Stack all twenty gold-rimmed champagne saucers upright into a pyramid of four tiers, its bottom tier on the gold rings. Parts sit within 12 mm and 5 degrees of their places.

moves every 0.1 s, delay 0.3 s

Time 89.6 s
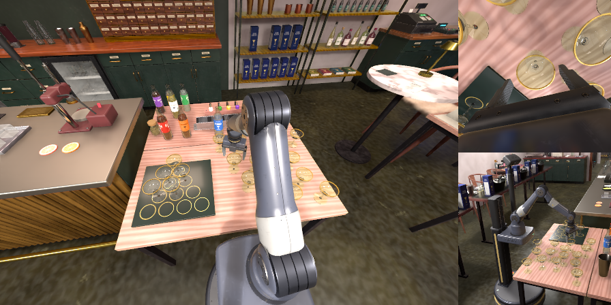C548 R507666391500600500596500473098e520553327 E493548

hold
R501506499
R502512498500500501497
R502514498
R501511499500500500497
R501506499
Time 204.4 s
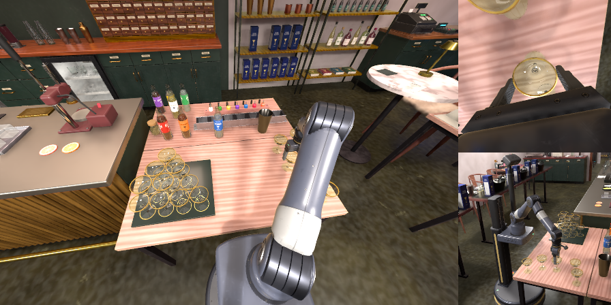C548 R590672393500600500599500517087e561563331 E493548

hold
R500499499500500500500
hold
hold
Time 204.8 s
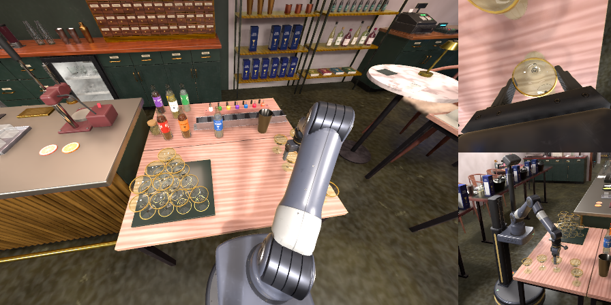C548 R590672393500600500599500517082e562563331 E493548

hold
R499491499
R498482499
R494471497
R487465494500499500500
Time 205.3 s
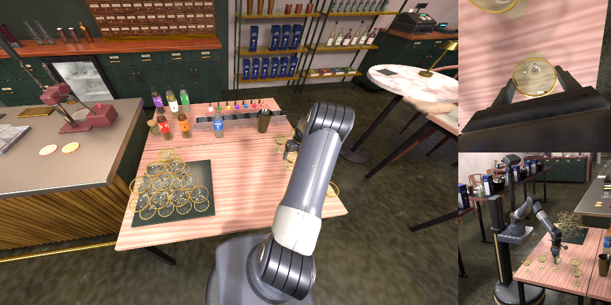C548 R590672393500600500599500517082e562563331 E493548

R473466488500497500500
R460472483500495500500
R452479479500493500500
R449485478500492500500
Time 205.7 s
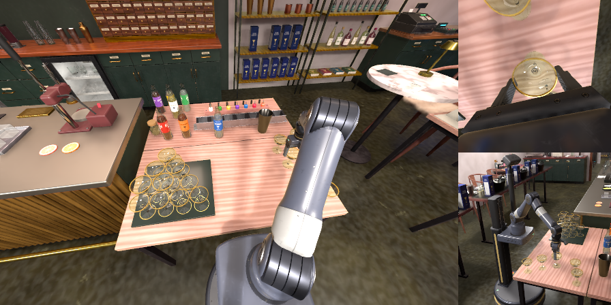C548 R587661392500600500598500517082e558556326 E493548

R448488478500491500500
R449488479500491500500
R449487478500491501500
R450488478500491501500
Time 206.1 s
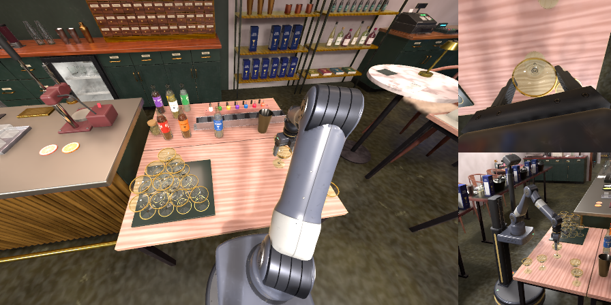C548 R567652384500600500596500527082e547545317 E493548

R450488479500491500500
R450488479499492500500
R449488479499492501500
R449488479500491501500
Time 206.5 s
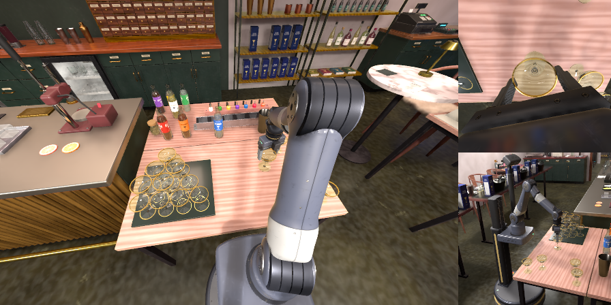C548 R545647375500600501592500540082e537537307 E493548

R449487479500491501500
R451488479500491500500
R450488479500491500500
R449488479499491501500
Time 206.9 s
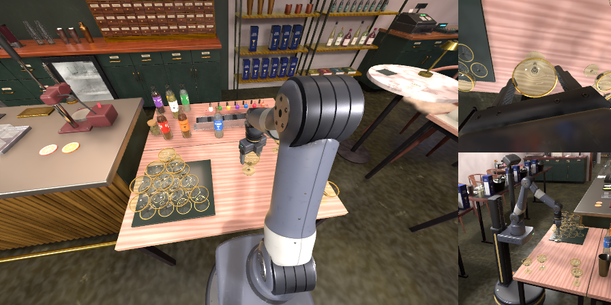C548 R522642367500600500586500551082e529533299 E493548

R449488479499492501500
R449489479500492501500
R450490480500491501500
R449490480500491500500
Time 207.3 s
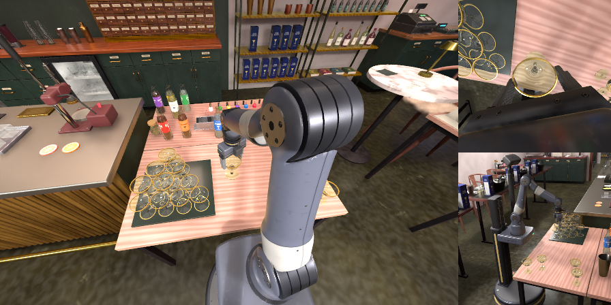C548 R500637358500600500578500562082e523531292 E493548

R448490479500491500500
R450491480500491501500
R457496482499492501500
R465502486499493501500
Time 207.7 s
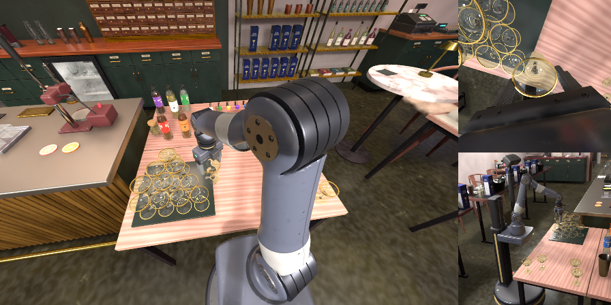C548 R477633350501600500569499572082e517531288 E493548

R474504490500494501500
R484503494500496500500
R493501497500498500500
R498500499
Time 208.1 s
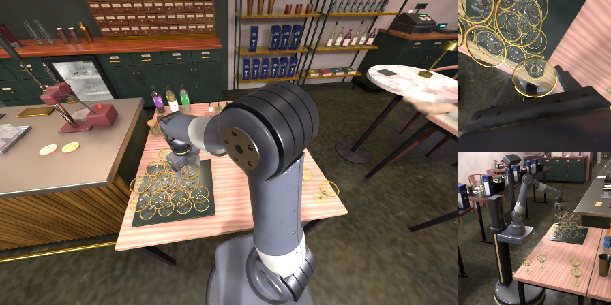C548 R458631342500600500560500580082e510532288 E493548

R501499499500500501500
hold
hold
R501499500
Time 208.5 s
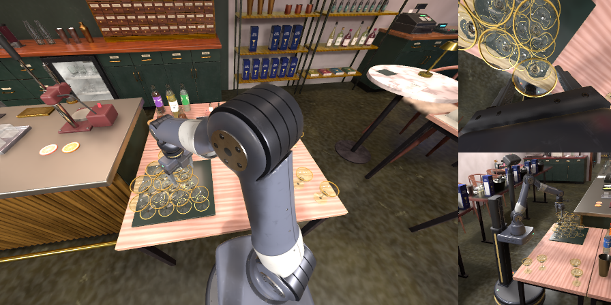C548 R453632341500600500557500582082e507533288 E493548

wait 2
R502499500
hold
R502499500
R502499500
hold
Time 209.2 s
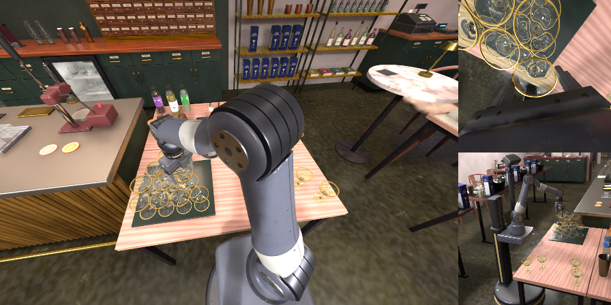C548 R453632340500600500557500582082e507533288 E493548

hold
R501506500
R501514500
R501519500
R501519499
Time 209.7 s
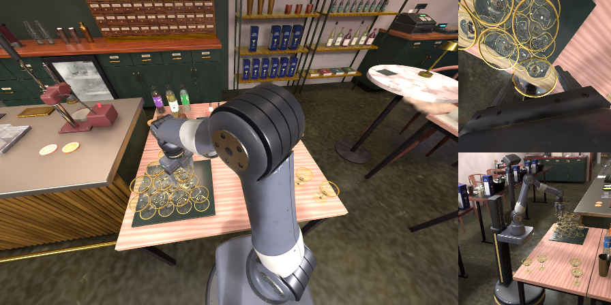C548 R454632341500600500557500582082e507533288 E493548

R500514499
R501508500
R502505500
R501503500500500500512
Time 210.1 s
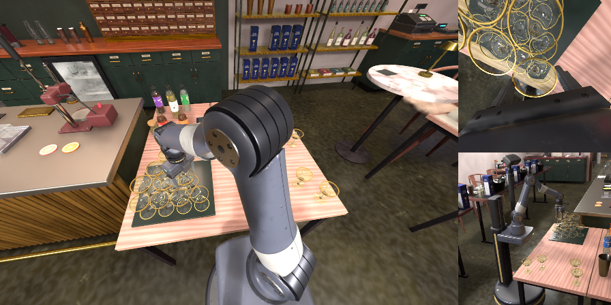C548 R454640341500600500557500582082e504535291 E493548

hold
hold
hold
hold
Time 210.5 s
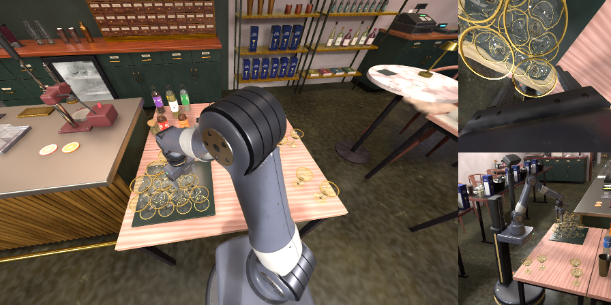C548 R453643341500600500557500582085e503536292 E493548

hold
R502492499
R503483499
R507474501
R514468503500500500504
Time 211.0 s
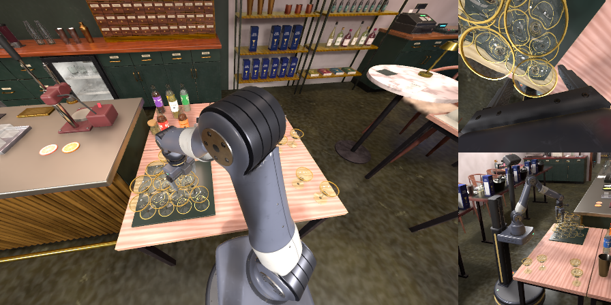C548 R453643341500600500557500582094e503536292 E493548

R529472505
R544481507
R552491508501501501500
R553497509
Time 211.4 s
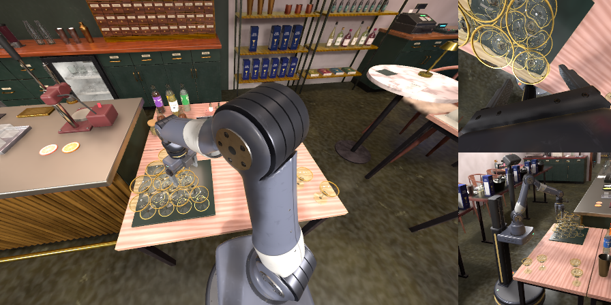C548 R458632342500600500557500582098e508533288 E493548

R553501509500501500500
R553503510500502500500
R553506509
R553509509501501500500
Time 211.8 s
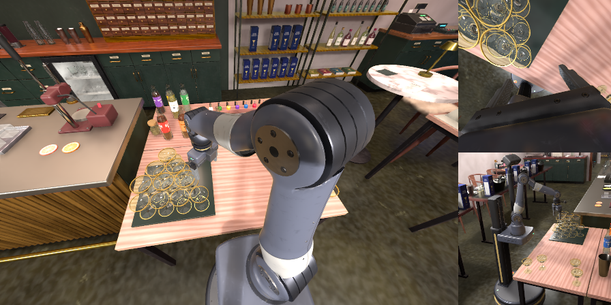C548 R480628345499600501558500582098e520529282 E493548

R553512510501501500500
R552513509501501500500
R552514509501502500500
R551514509
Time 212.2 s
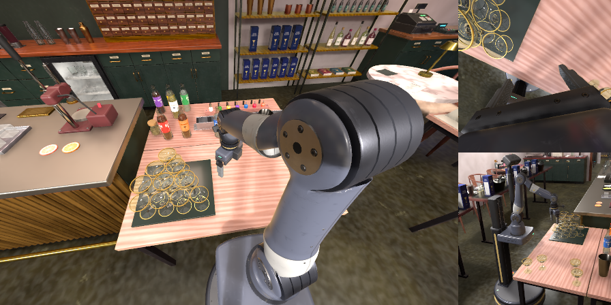C548 R502631349498600501559500581098e526528280 E493548

R551514510
R551514510501501500500
R552514510501502500500
R552514509
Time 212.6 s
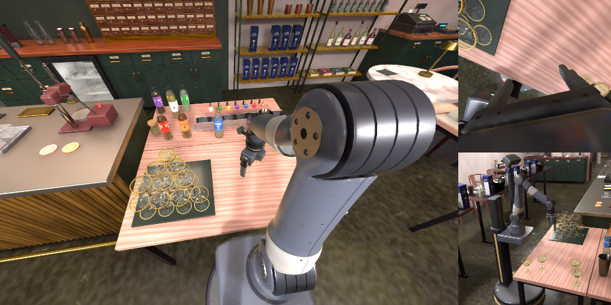C548 R525637352497600502561500579098e531528282 E493548

R552515510500501500500
R551514510501501500500
R551514510501501500500
R551514510
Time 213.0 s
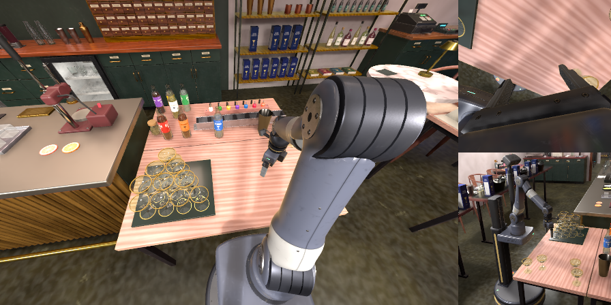C548 R547643356496600503562500578098e536530289 E493548

R551514510500502500500
R552515510
R551516510501501500500
R547518509501501500500
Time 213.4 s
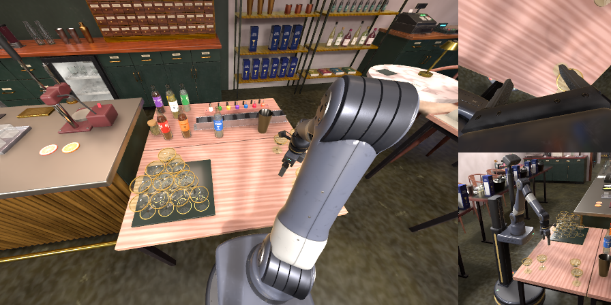C548 R569649360495600503563501577098e546534298 E493548

R537522507
R525524505501501499500
R515521503501501499500
R508515501500501500500
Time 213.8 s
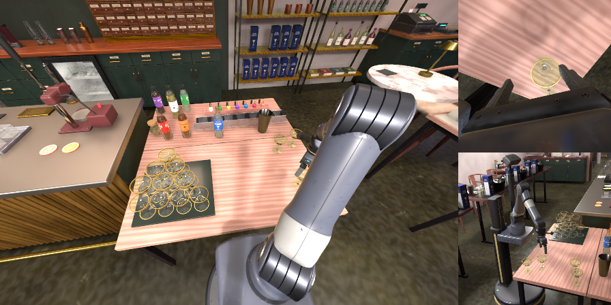C548 R591657363494600504565501576098e558541307 E493548

R503508500
hold
hold
hold
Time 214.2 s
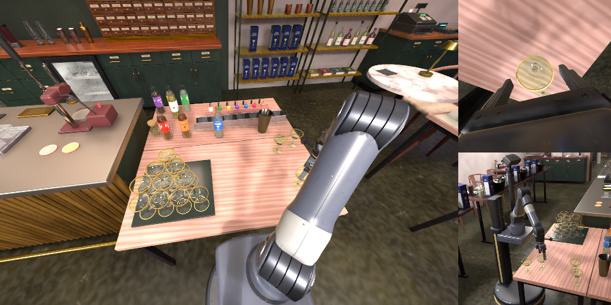C548 R597665364494600504566501575098e565547312 E493548

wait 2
R499499499
hold
R499500500
R499500500
hold
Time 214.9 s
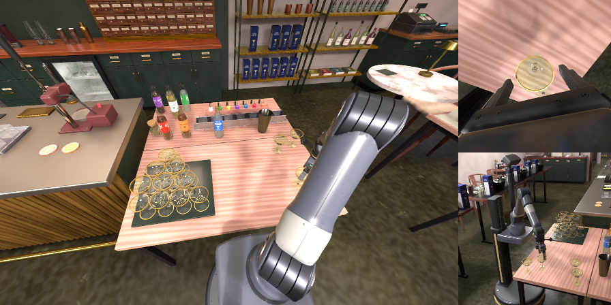C548 R596666364495600504566500575098e565547312 E493548

R500500499
R500507498
R501513498500500500497
R501514499
R500512499501500500497
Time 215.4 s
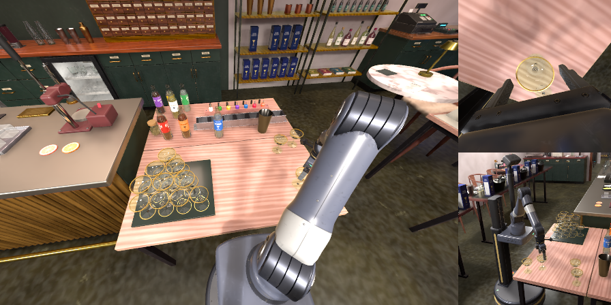C548 R596666364495600504566500575098e565547312 E493548

R500506499
hold
hold
R500500499500500500497
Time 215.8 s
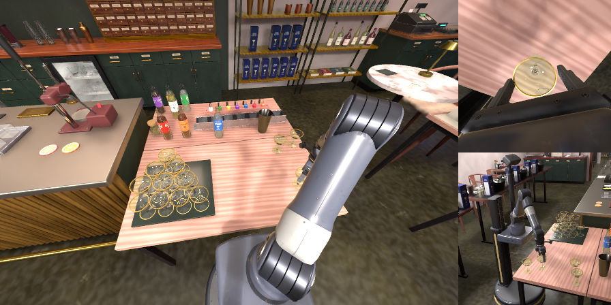C548 R596672364494600505566500575092e567550315 E493548

hold
R499499499500500500497
hold
R500499500500500500497
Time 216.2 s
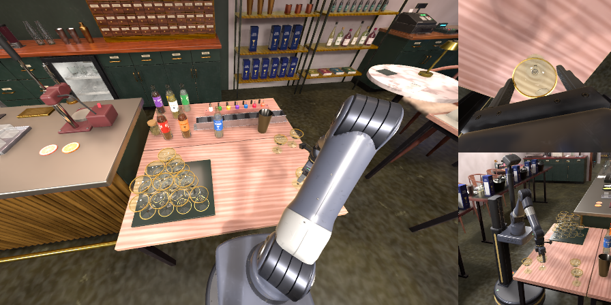C548 R597672364494600505566500575089e567550315 E493548

hold
R500500499500500500497
hold
hold
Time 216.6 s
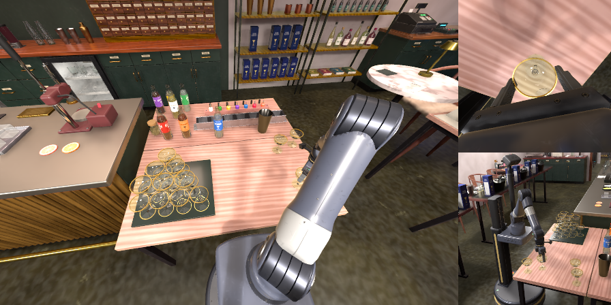C548 R597672364494600505566500575083e567550315 E493548

hold
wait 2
R500492500
R499483500
R495472500
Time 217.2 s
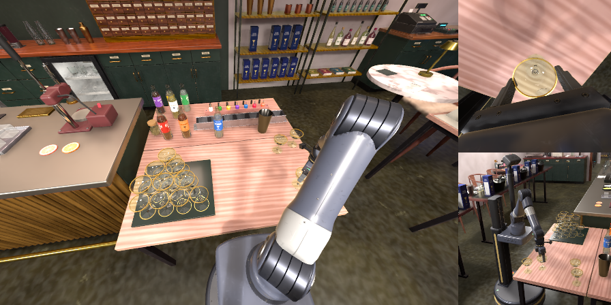C548 R597672364494600505566500575083e567550315 E493548

R488465499
R475463499
R463466498
R455472498500501500500
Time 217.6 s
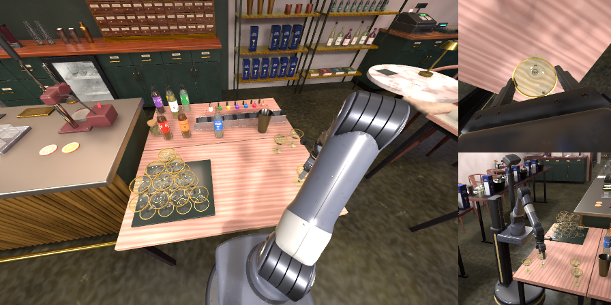C548 R595664364494600505566500575083e565547312 E493548

R451476498
R450480498
R450480498
R450480498500501500500
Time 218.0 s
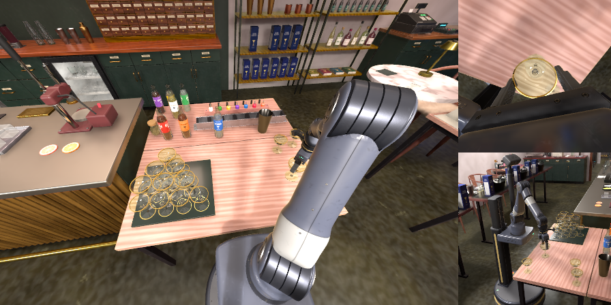C548 R579650364495600505567500575083e553538304 E493548

R450479498
R450480498499501501500
R450480499
R450480499
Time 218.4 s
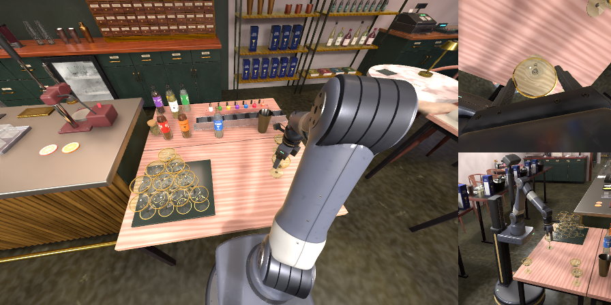C548 R557641363496600505567499574083e542532296 E493548

R450480499
R450479499501501501500
R450479499
R450479499500501500500
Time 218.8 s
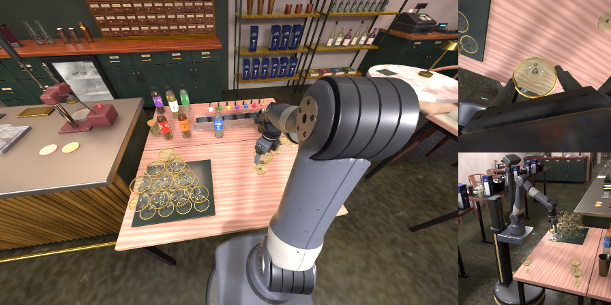C548 R535633363495600504568500573083e534530289 E493548

R451480499
R450480499
R450480499
R451480499500501501500
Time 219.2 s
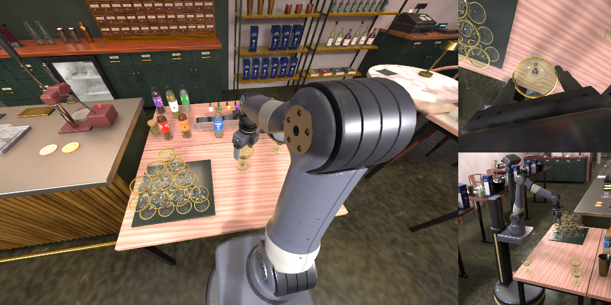C548 R513624363496600505569499572083e529528285 E493548

R450480499
R449481499
R449483499
R449487499500501501500
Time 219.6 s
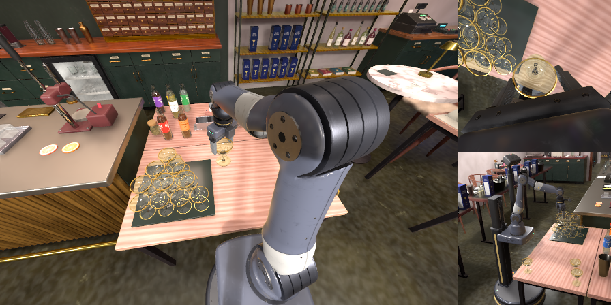C548 R491615363496600505570499572083e524529285 E493548

R449491498
R447493498
R447495499
R447496499500501500500
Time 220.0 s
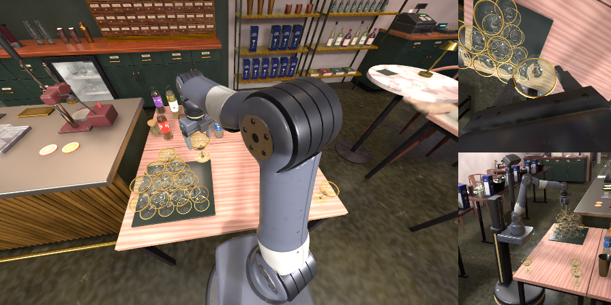C548 R468609363495600505571500571083e517531289 E493548

R449497498
R456500498
R465504499
R475505499500501501500
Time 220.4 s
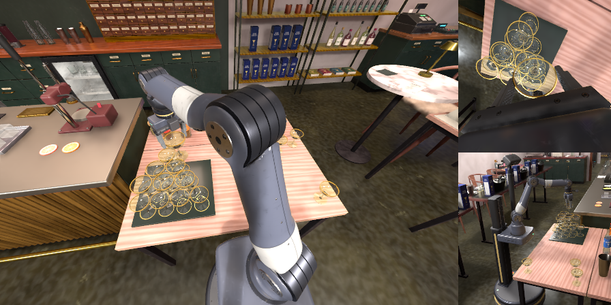C548 R444607363496600505571499570083e504537296 E493548

R485505499
R493502499
hold
R501499499
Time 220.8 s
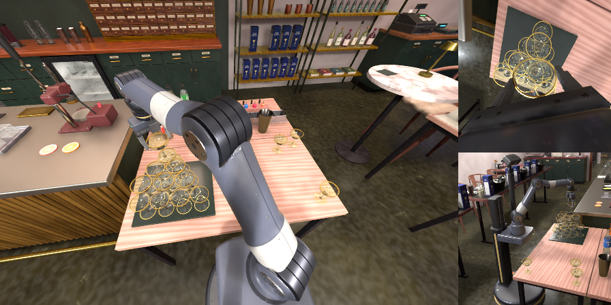C548 R430609363496600505572500569083e494543300 E493548

hold
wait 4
R503499500
hold
hold
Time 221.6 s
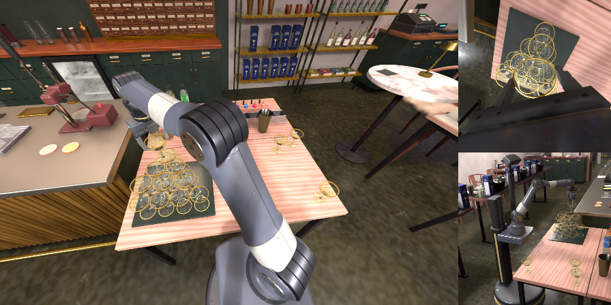C548 R428610363495600505572500569083e492544301 E493548

R501498499
hold
R501499499
R501504499
R502508499
R501511499
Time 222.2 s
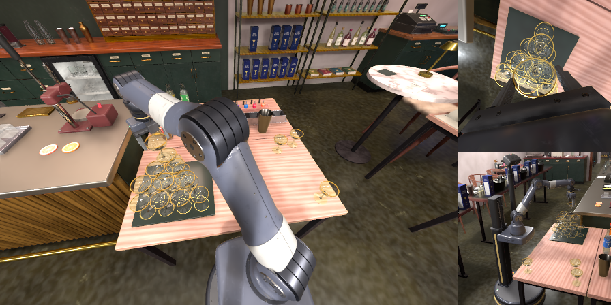C548 R428609363495600505572500569083e493544301 E493548

R501512499
R501510498
R501506499
R501503499
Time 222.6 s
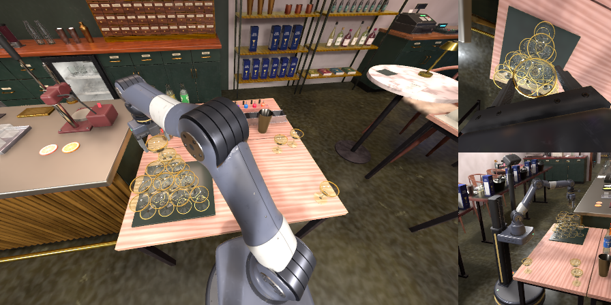C548 R428613363495600505572500569083e492545301 E493548

R502502499500500500511
hold
R501499500
hold
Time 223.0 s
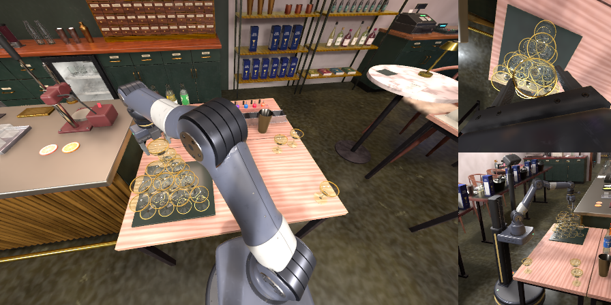C548 R428617363495600505572500569083e492545301 E493548

hold
hold
R502492499
R503483500
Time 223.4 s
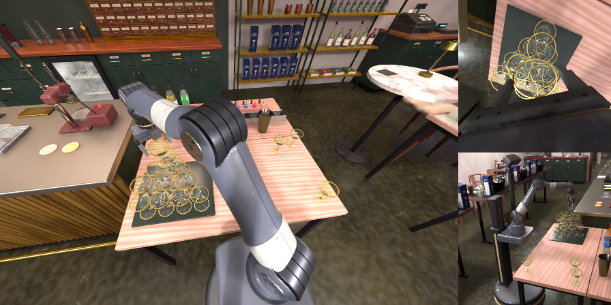C548 R428617363495600505572500569094e492545301 E493548

R507472502
R515467506500500500504
R530472512500501501500
R543483518500502501500
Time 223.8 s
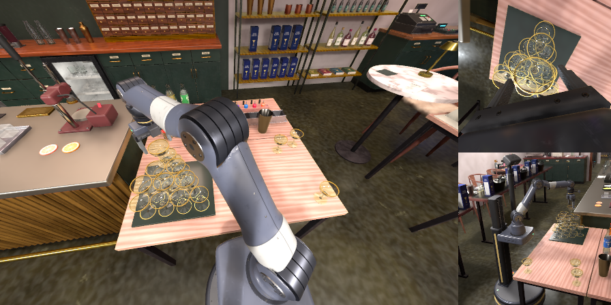C548 R429612363495600505572500569094e493544301 E493548

R550492522501503500500
R550498522501504500500
R551503522501505500500
R551506522501505500500
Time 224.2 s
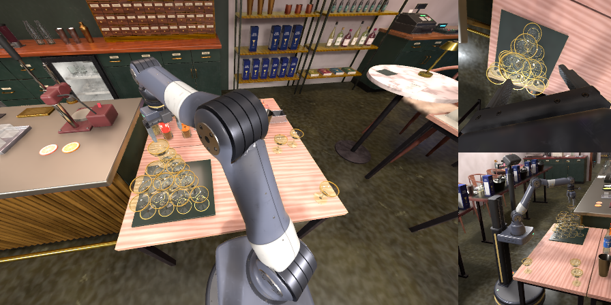C548 R443602369494600505573500568098e500541301 E493548

R550511522502505500500
R548516521502505501500
R548519521501505501500
R548520521501505500500
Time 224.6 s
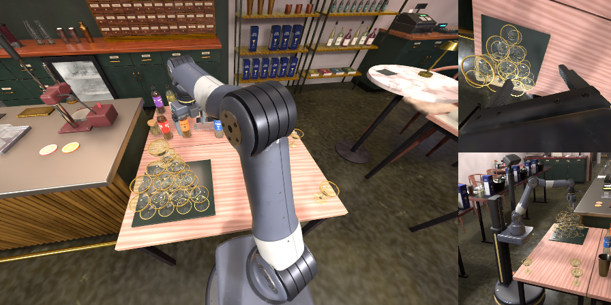C548 R465604379494600507578500563098e510537301 E493548

R547520520502505500500
R546521520502504500500
R547521521501504501500
R547521521501505501500
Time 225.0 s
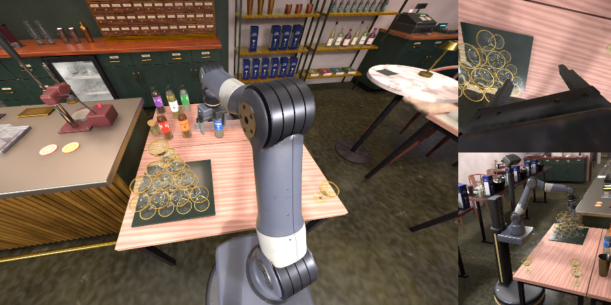C548 R486613388494599510582499557098e517537303 E493548

R547520521502505500500
R546520520502505500500
R547520520501505500500
R547520521501505500500
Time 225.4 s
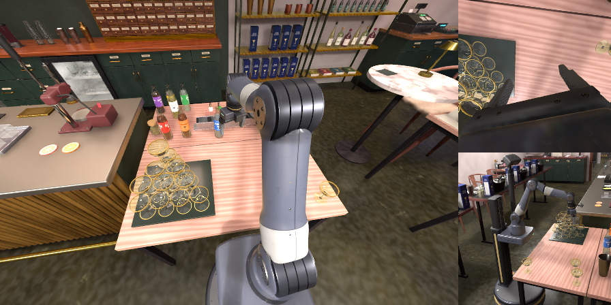C548 R506622397493599512586500551098e523539309 E493548

R546520521502505500500
R547521521502505501500
R547521520501505501500
R546520520501505500500
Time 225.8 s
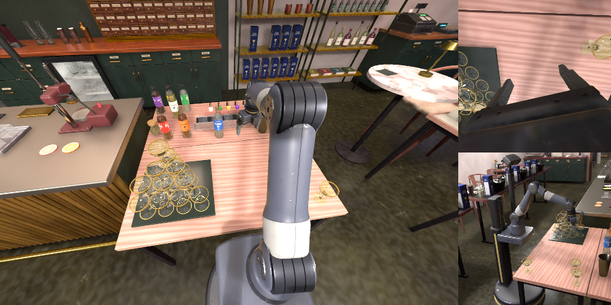C548 R526632406494599514590499544098e530543317 E493548

R546520521502505500500
R547521521502504500500
R546521520502504500500
R547521520501505500500
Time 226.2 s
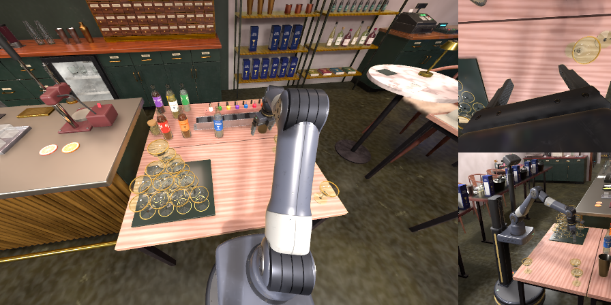C548 R547641415494599516593500538098e539551326 E493548

R546521520501505501500
R542524519502505501500
R534527515502505500500
R523527510502504500500
